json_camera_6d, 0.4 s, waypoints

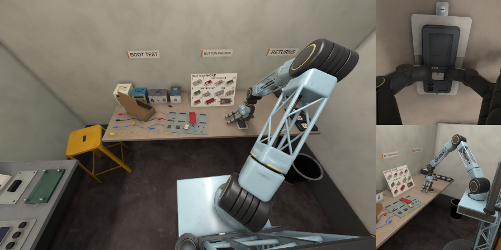R 454 -42 1069, 0 62 78, -100 3 -3, 29, tips 0 -27 157, 30 118 163, 0 25 159, -30 122 160. Camera 1639, 0 -62 -79
{"arm": {"position": [0.454, -0.042, 1.069], "rotation": [0.040, 0.783, -0.621, -0.999, 0.029, -0.028], "gripper": 0.029, "thumb": [0.000, -0.027, 0.157], "index": [0.030, 0.118, 0.163], "middle": [0.000, 0.025, 0.159], "ring": [-0.030, 0.122, 0.160]}}

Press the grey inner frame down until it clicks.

{"arm": {"position": [0.452, -0.032, 1.082], "rotation": [0.041, 0.781, -0.624, -0.999, 0.026, -0.033], "gripper": 0.008, "thumb": [0.000, -0.024, 0.156], "index": [0.030, 0.112, 0.167], "middle": [0.000, 0.017, 0.156], "ring": [-0.030, 0.112, 0.167]}}
